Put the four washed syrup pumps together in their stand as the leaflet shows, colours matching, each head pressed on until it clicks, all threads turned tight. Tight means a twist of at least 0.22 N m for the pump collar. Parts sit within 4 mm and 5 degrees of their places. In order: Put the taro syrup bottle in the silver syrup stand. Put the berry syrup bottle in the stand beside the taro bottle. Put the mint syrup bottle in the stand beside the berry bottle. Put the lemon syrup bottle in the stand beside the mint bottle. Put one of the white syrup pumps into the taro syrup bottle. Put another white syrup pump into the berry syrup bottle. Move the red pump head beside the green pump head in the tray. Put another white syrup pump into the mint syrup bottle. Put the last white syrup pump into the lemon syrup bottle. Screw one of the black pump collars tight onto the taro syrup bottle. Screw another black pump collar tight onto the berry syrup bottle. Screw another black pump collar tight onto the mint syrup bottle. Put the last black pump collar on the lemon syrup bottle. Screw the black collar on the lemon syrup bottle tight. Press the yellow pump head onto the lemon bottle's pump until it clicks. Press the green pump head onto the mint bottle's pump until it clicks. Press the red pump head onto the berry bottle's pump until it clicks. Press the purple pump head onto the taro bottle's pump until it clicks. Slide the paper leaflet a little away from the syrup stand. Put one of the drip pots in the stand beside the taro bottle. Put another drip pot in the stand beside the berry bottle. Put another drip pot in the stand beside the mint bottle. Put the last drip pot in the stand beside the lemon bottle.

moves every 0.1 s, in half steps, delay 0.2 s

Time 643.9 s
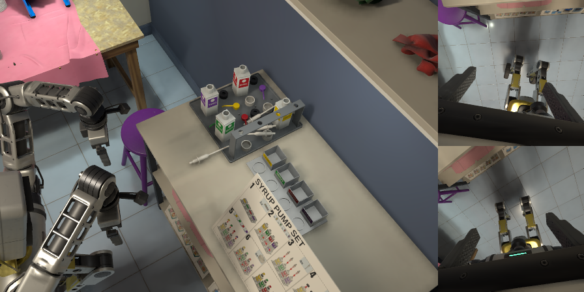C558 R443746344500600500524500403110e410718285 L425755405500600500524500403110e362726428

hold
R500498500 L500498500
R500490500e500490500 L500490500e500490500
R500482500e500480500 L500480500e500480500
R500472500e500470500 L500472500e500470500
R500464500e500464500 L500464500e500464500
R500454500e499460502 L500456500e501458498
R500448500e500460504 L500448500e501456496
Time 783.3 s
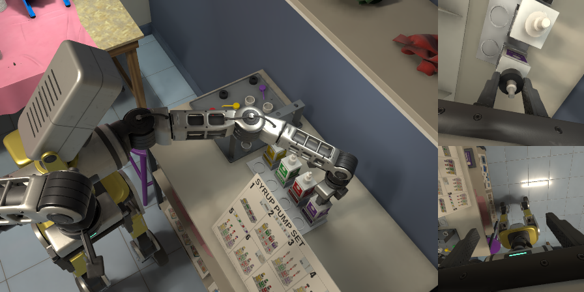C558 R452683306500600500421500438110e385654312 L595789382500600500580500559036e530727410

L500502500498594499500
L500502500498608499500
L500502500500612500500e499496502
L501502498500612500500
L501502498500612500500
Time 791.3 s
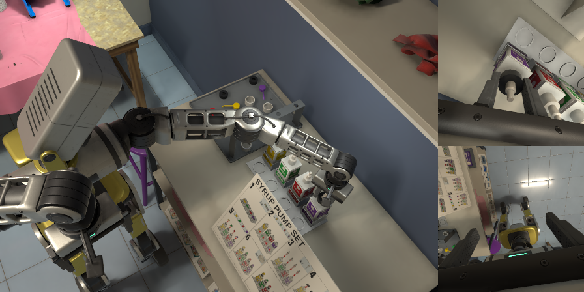C558 R452682306500600500421500438110e385653311 L595790382500600500424500565036e529728410

hold
hold
hold
hold
hold
L502492501
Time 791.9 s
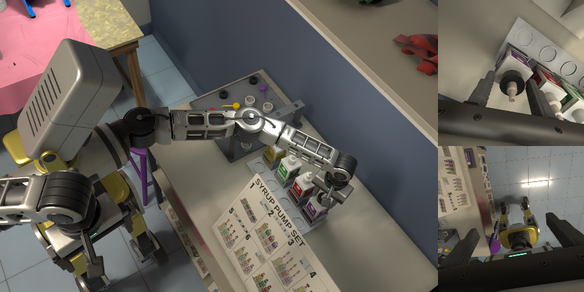C558 R452682306500600500421500438110e385653311 L595790382500600500426500567052e530728410

L500474500
L499456506498496499500
L496446516498492499500
L489444535498486499500
L477446558498478499500
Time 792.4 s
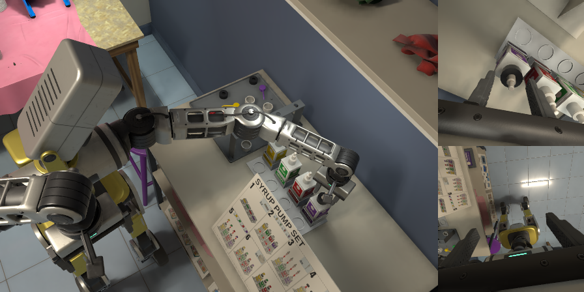C558 R452683306500600500421500438110e385653311 L595784383500600500425500566052e529726412

L461456584500470500500
L447472599500466500500
L439488606501464503500
L435500608501464503500
Re500502500 L435508608501464503500e434512592
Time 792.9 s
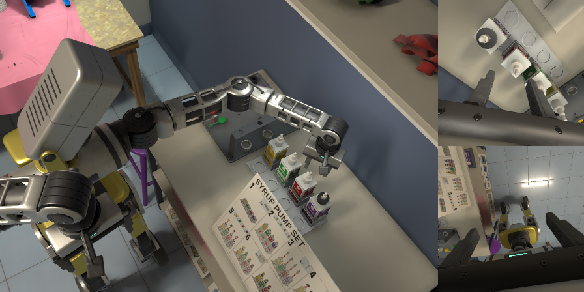C558 R452683306500600500421500438110e385653311 L586773402502600499411502545052e523722433

L435512608501464503500
L436516606498466504500
L439518610501466503500
L440522608501466503500
L440526608500468500500
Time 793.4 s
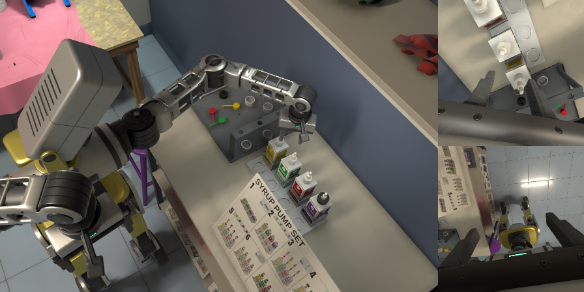C558 R452682306500600500421500438110e385653311 L569775431500600500401500514052e505725458

L440530607500468500500e422512543
L439532606501468503500e426512534
L440532604501468503500e427510528
L438534603500468500500e432508523
L438538603500468500500e434510518
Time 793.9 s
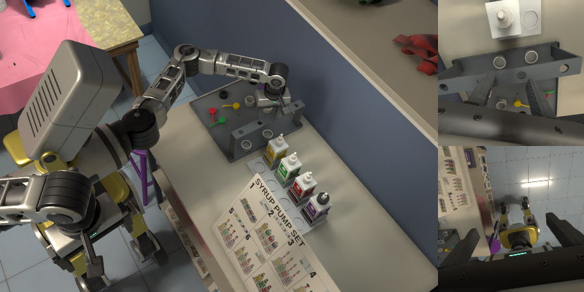C558 R452682306500600500421500438110e385654311 L553783460499600500401499484052e484728471

L438540603499470502500e444514512
L440542602499470502500e453516507
L439544601501468503500e460518504
L439544601502468501500
L440544599500470500500
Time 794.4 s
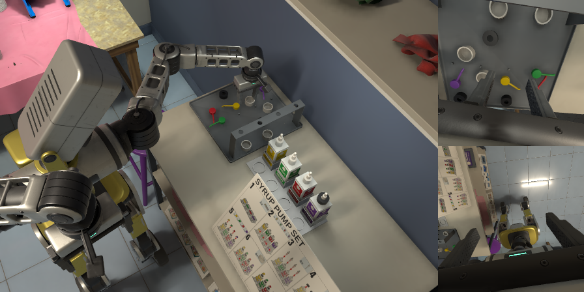C558 R452683306500600500421500438110e385654311 L536793487499600499410498456052e467731475

L442544591500472500500
L448542579503474499500
L459538562504480497500
L470532545504486497500
L482530527503492499500
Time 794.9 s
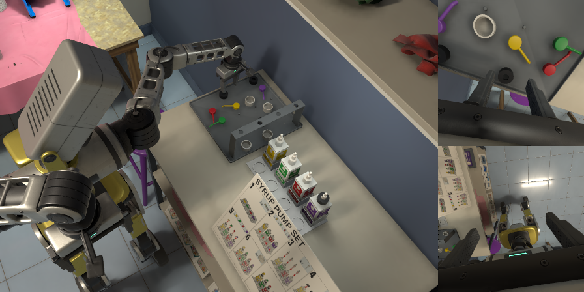C558 R452683306500600500421500438110e385654311 L521805511499600499425498434052e461736475

L494532511
L501524503
L502512501
hold
hold
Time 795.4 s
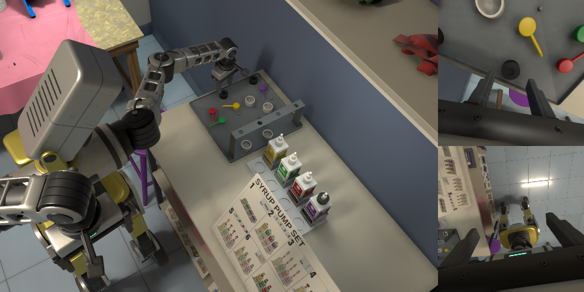C558 R452682306500600500421500438110e385654311 L518812516500600500428500430052e462740474

L498516499
L498534499
L500544500
L502546501
L500540500
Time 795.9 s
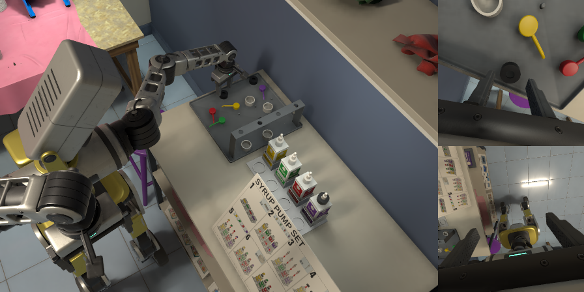C558 R452683306500600500421500438110e385654311 L518817516500600500428500430052e463742473

L500528500
L500514500
hold
hold
L500500500500500500460
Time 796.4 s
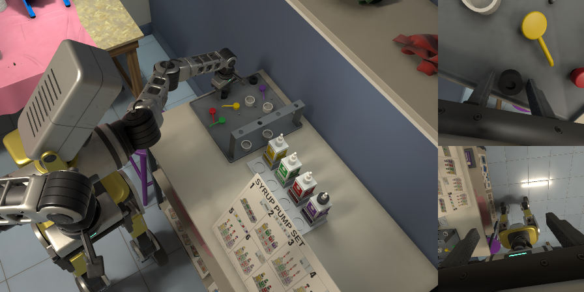C558 R452683306500600500421500438110e385654311 L518825516500600500428500430052e466747471

L498500499500500500460
L498500499500500500465
hold
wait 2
L502498501
L502486501
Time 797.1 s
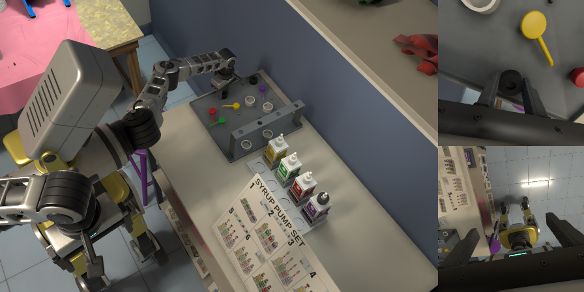C558 R452683306500600500421500438110e385654311 L518825516500600500428500430036e466747471

L501470498500498500500
L507458486500490500500
L517452471500482500500
L530444450500470500500
L539436433500458500500
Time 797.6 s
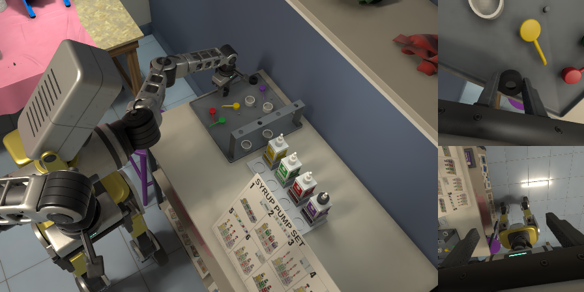C558 R452682306500600500421500438110e385654311 L519818514500600501432500427036e463744473

L549430417500448500500
L554430409499442502500
L559434404499440502500
L559436402502438501500
L559436402502438501500
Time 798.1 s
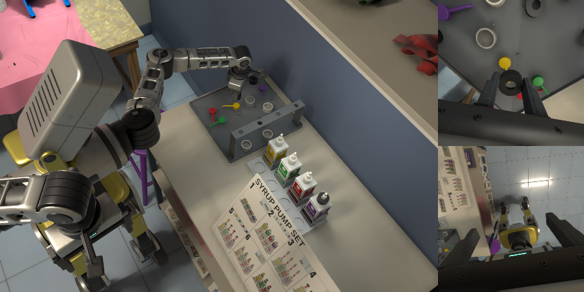C558 R452682306500600500421500438110e385654311 L531800494499600501469501405036e462737475

L559438402502436501500
L560442401502436501500
L562444402504436502500
L563448400504436502500e579492473
L564452398504438500500
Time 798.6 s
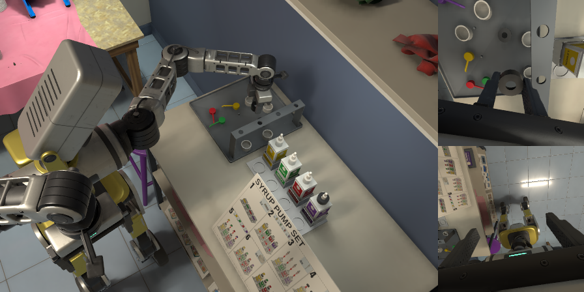C558 R452683306500600500421500438110e385654311 L547784468497600503526504403036e475731473

L565458396506438501500
L563466395505438503500
L565476392505440503500
L565484392506442501500
L564492389504442500500
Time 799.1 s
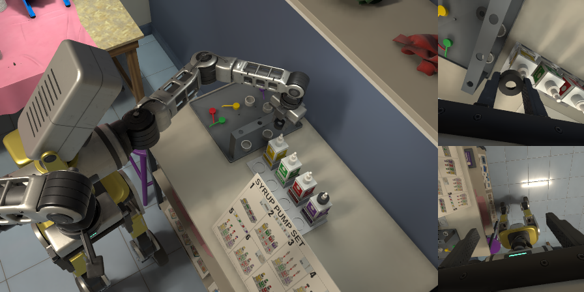C558 R452682306500600500421500438110e385654311 L564773440492600505574509433036e498727463

L562496388504442497500
L557500394501446494500
L549504406497450487500
L537508424495458484500
L526512441495468484500
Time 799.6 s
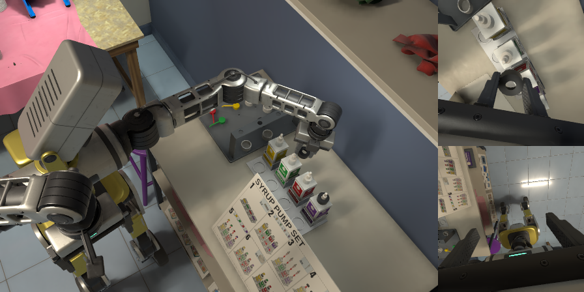C558 R452683306500600500421500438110e385654311 L580771411491600504597509478036e519722441

L516518465497482489500
L507524486
L501518498498498499500
hold
hold
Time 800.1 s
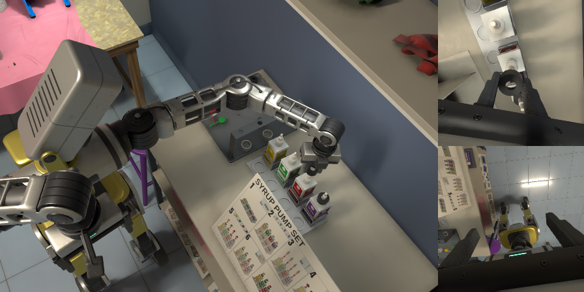C558 R452683306500600500421500438110e385654311 L585776400500600500600500498036e522723435

hold
L501514503
L503530504
L503538504
L500538500
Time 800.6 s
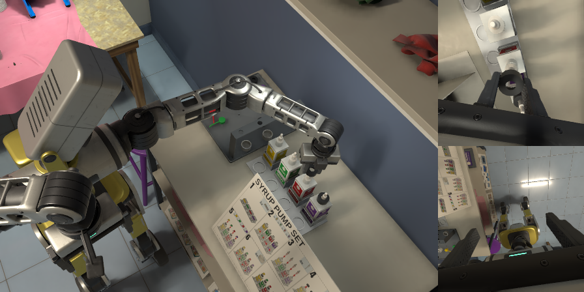C558 R452683306500600500421500438110e385654311 L585778401500600500600500499036e522723436

L500534500
L500530500
L500526500
L500522500500504500500
L500512500500528500500
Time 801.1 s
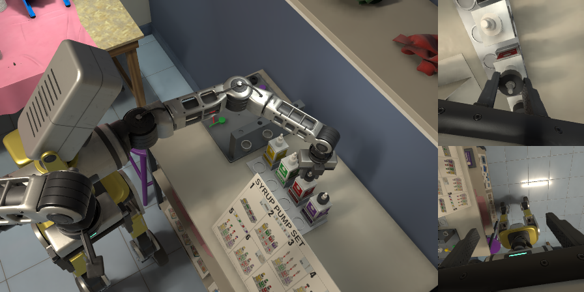C558 R452682306500600500421500438110e385654311 L585787401500600500600500499036e522724435

L500504500500554500500
L500502500500582500500
L502502501500600500500e502494501
L501502503501608498500
L499502502501610498500
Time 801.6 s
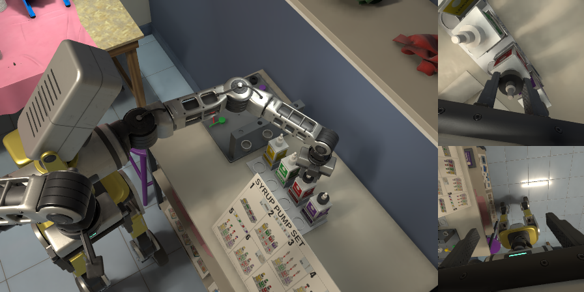C558 R452683306500600500421500438110e385654311 L585789401500600499589500454036e522725435

L502502501501610498500
L502502501500610500500
L502502501500610500500
L500502500501610498500
L500502500501610498500
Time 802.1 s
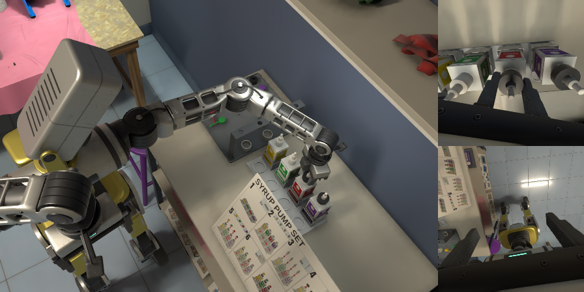C558 R452683306500600500421500438110e385653311 L585789401500600499509499400036e522724435

L499502502500610500500
L501502503500610500500
L502502501500610500500
L502502501502610501500
Re500502500 L500504500501610498500e501494498
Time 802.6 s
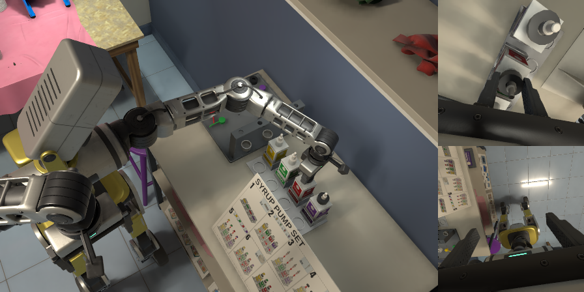C558 R452682306500600500421500438110e385653311 L585789401500600499420500440036e522725435

L499504502501610498500
L501502503500610500500
L501502503500610500500
L501504503500610500500
L501504503501610498500
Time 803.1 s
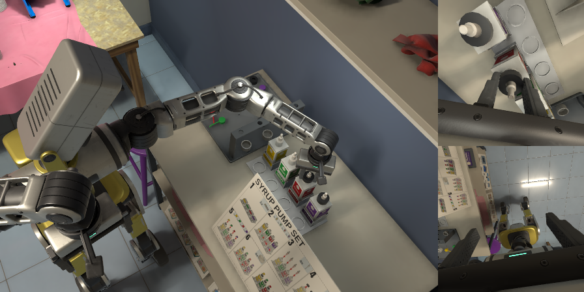C558 R452682306500600500421500438110e385653311 L585789401500600499407500536036e522724435

L502504501503610499500
L502504501503610499500
L501502503501606498500
L501502503501590498500
L502502501503570499500
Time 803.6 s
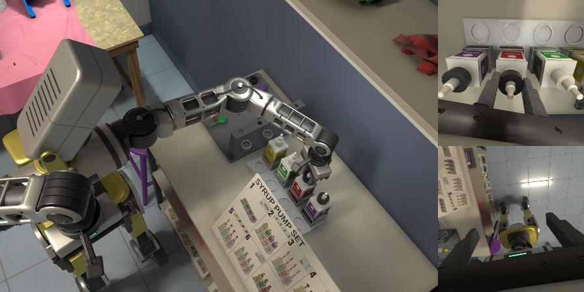C558 R452683306500600500421500438110e385653311 L585789401500600500480500598036e522725435

L502502501503542499500
hold
hold
hold
L501502503500500500517
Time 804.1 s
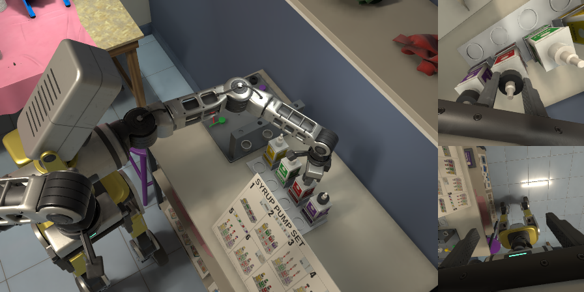C558 R452682306500600500421500438110e385653311 L585789401500600500523501597036e522725435

hold
L502502501
hold
L501500498501486498500
L501500498500460500500
L500500500500432500500
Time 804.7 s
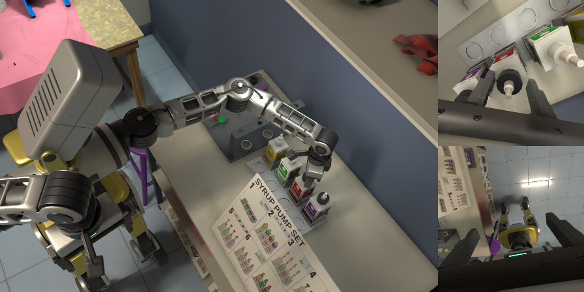C558 R452682306500600500421500438110e385653311 L585790401500600499523501597053e522725435

L498500499500410500500
L500500500500398500500
L500500500500394500500
L500500500500394500500
L500500500500394500500
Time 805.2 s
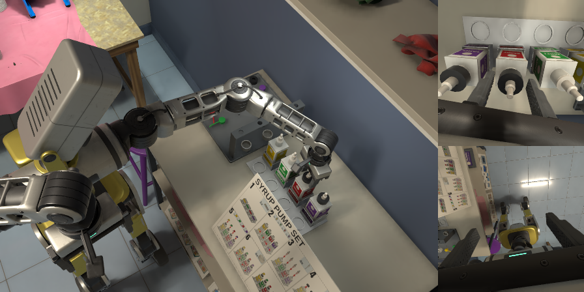C558 R452682306500600500421500438110e385653311 L585790401500600500460500592053e522725435

L500500500500392500500
L500500500500392500500
L500500500500394500500
L500500500500394500500
L500500500500392500500
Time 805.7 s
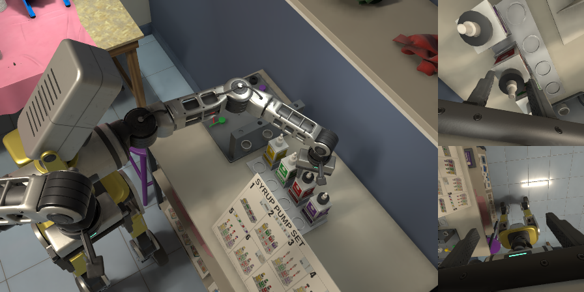C558 R452683306500600500421500438110e385653311 L585790401500600500401500517053e522726435

L500500500498392499500e501494503
L500500500498394499500
L500500500500394500500
L498500499499392502500
L500500500500392500500
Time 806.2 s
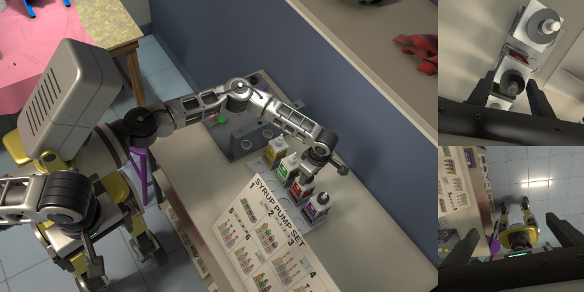C558 R452682306500600500421500438110e385653311 L585790401500600500431500427053e522725435

L500500500500394500500
L500500500500394500500
L500500500500394500500
L500500500500392500500
L500500500500392500500
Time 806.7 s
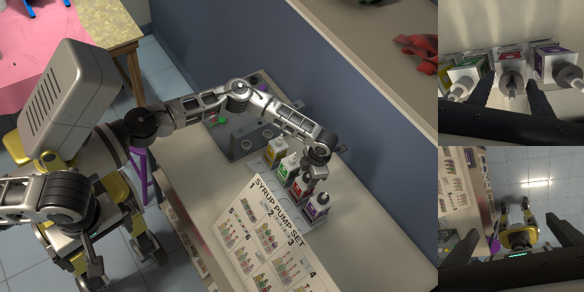C558 R452682306500600500421500438110e385653311 L585790401500600500523500403053e522726435

L500500500500394500500
Re500502500 L500500500498394499500e499492502
L500500500500392500500
L500498500500392500500
L500502500500394500500
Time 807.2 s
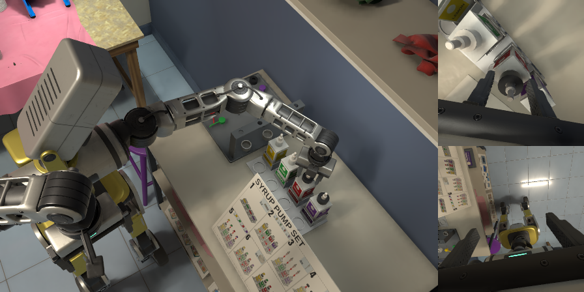C558 R452683306500600500421500438110e385653311 L585790401500600500594500465053e522725435

L500500500500404500500
L500500500500420500500
L500500500500444500500
hold
L500500500500494500500
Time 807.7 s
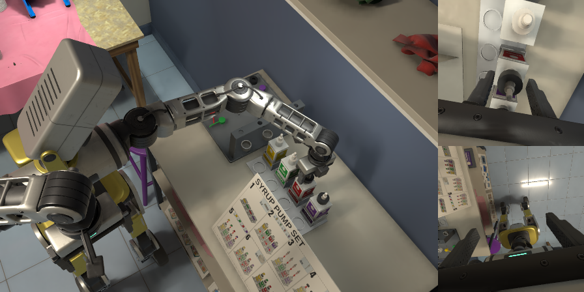C558 R452682306500600500421500438110e385653311 L585790401500600500586500552053e522725435

hold
hold
L500500500500500500460
L500500500500500500460
L500500500500500500463
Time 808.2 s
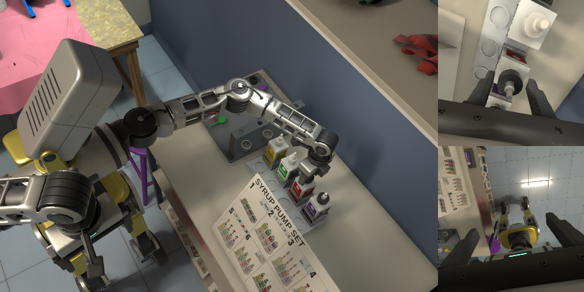C558 R452683306500600500421500438110e385653311 L585790401500600500579500561048e522725435

hold
L500500500501514498500
L500500500501540498500
L502500501500568500500
L502500501500590500500
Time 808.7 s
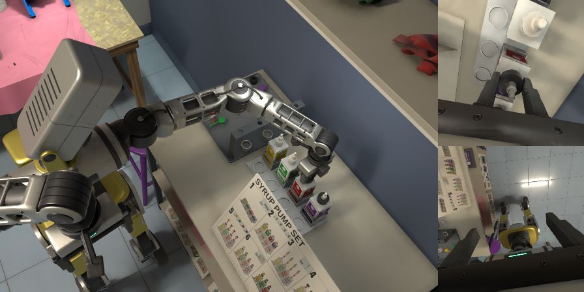C558 R452683306500600500421500438110e385653311 L585790401500600500583500555037e522725435

L500500500500602500500
L500500500500606500500
L502500501500606500500
L499500502501606498500
L499500502501606498500
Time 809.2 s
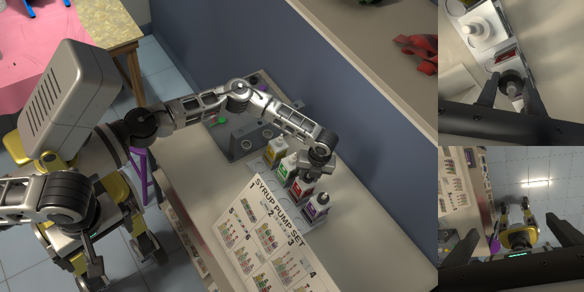C558 R452683306500600500421500438110e385653311 L585790401500600500596500472037e522726435

L502500501500608500500e502494501
L502500501502608501500
L500500500503606499500
L499502502501606498500
L501500503500606500500
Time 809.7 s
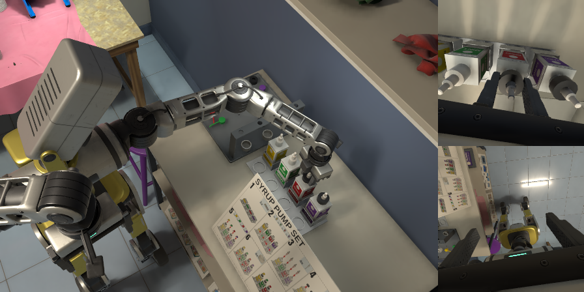C558 R452683306500600500421500438110e385653311 L585790401500600499530500405037e522725435

L502500501502606501500
L500500500503608499500
L500500500501608498500
L499500502501606498500
L502500501500606500500
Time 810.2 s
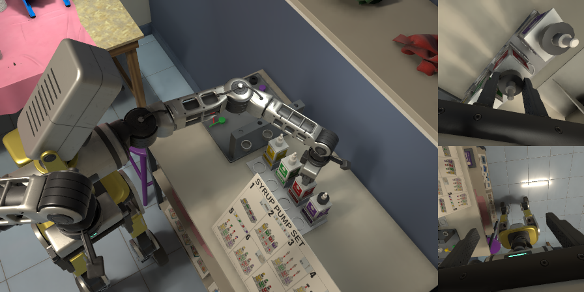C558 R452683306500600500421500438110e385653311 L585790401500600500437500422037e522726435

L502500501500608500500
L500500500501608498500
L500500500501606498500e501494503
L502500501501606498500
L502500501501606498500
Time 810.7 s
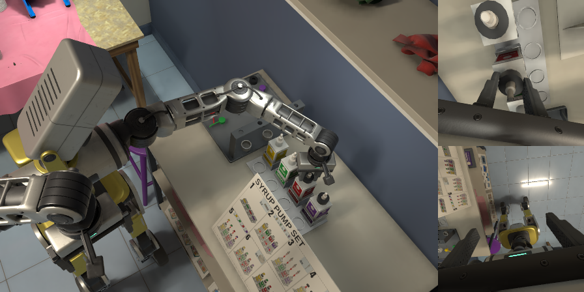C558 R452683306500600500421500438110e385653311 L585790401500600499400500509037e522726435

L500502500501608498500
L500500500501608498500
L500500500500606500500
L502500501500606500500
L502500501501598498500
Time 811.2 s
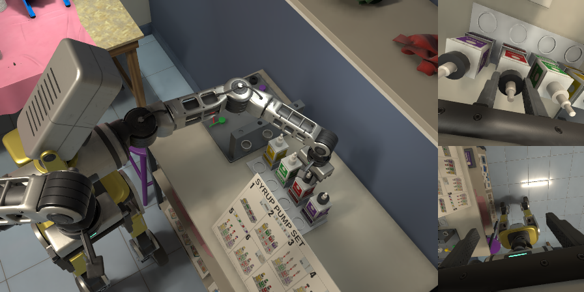C558 R452683306500600500421500438110e385653311 L585790401500600500452500588037e522726435

L500500500501582498500
L500500500501554498500
L502500501500524500500
L502500501500506500500
hold
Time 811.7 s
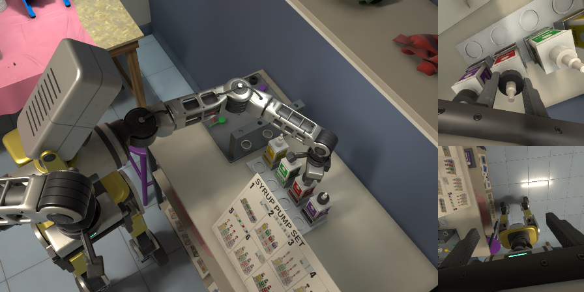C558 R452682306500600500421500438110e385653311 L585790401500600500520500598037e522726435

hold
L500500500501500498516
hold
L502500501
hold
L500500500500486500500
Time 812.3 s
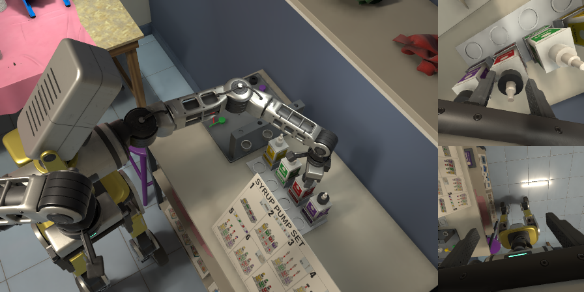C558 R452683306500600500421500438110e385653311 L585790401500600500521500598053e522726435

L500500500500462500500
L500500500500434500500
L500500500500412500500
L498500499500400500500
L500500500500396500500
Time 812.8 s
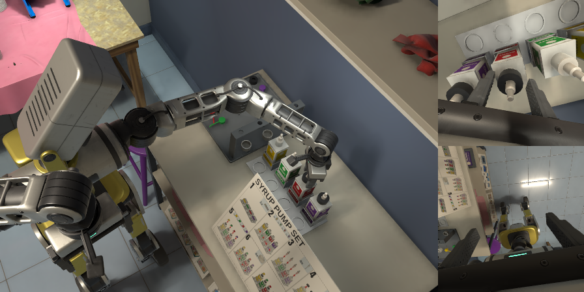C558 R452683306500600500421500438110e385653311 L585790401500600500495500600053e522726435

L500500500498394499500
L500500500498394499500
L500500500500394500500
L500500500500394500500
L501500498500396500500
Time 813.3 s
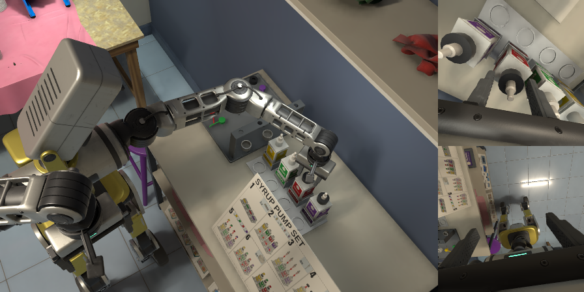C558 R452683306500600500421500438110e385653311 L585790401500600500416501554053e522726435

L500500500500396500500
L500500500499394502500
L500500500500394500500
L500500500500396500500e502494501
L498500499500396500500
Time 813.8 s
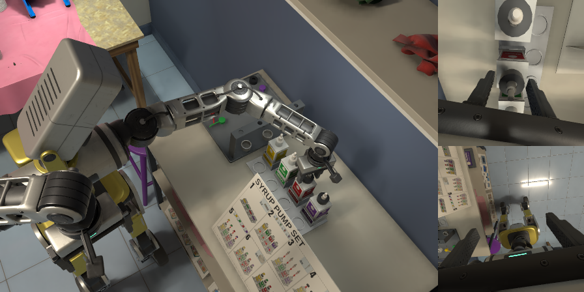C558 R452683306500600500421500438110e385653311 L585790401500600500408500461053e522727435

L500500500498394499500
L499502502500394500500
L500500500500404500500
L501498498500420500500
L500500500500446500500
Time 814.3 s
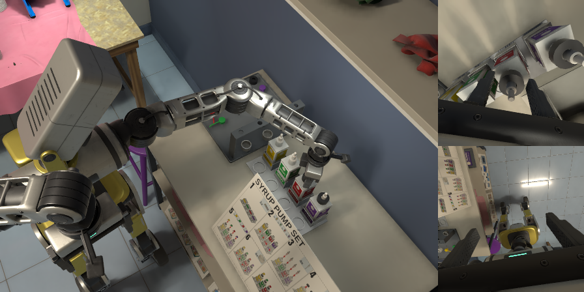C558 R452682306500600500421500438110e385653311 L585791401500600500481500402053e522726435

L500500500500476500500
L500500500
hold
hold
L500500500500500500460
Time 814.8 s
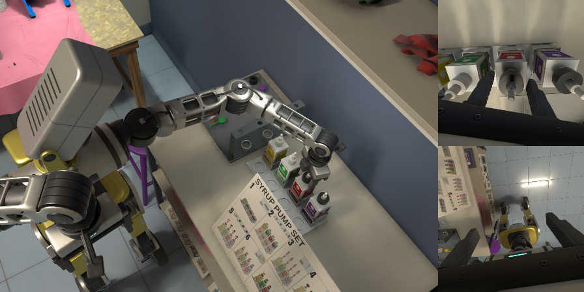C558 R452683306500600500421500438110e385653311 L585790401500600500522500402053e522727435

L500500500500500500460
L500500500500500500463
hold
L500500500500512500500
L500500500500536500500
L500502500500562500500
